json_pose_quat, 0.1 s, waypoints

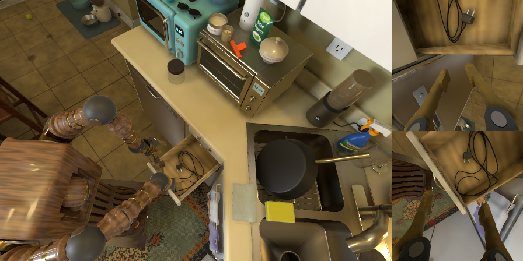R 459 105 807, 8 15 -98, 100 -3 8, 95. L 388 304 768, 37 33 -87, -53 -69 -49, 34. Camera 553 -80 1803, 2 44 -90, 100 7 5
{"right": {"position": [0.459, 0.105, 0.807], "rotation": [0.027, -0.712, -0.697, -0.083], "gripper": 0.095}, "left": {"position": [0.388, 0.304, 0.768], "rotation": [0.222, -0.912, 0.322, -0.124], "gripper": 0.034}}

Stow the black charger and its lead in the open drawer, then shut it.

{"right": {"position": [0.462, 0.095, 0.809], "rotation": [0.027, -0.733, -0.675, -0.086], "gripper": 0.092}, "left": {"position": [0.376, 0.286, 0.768], "rotation": [0.225, -0.913, 0.319, -0.121], "gripper": 0.025}}
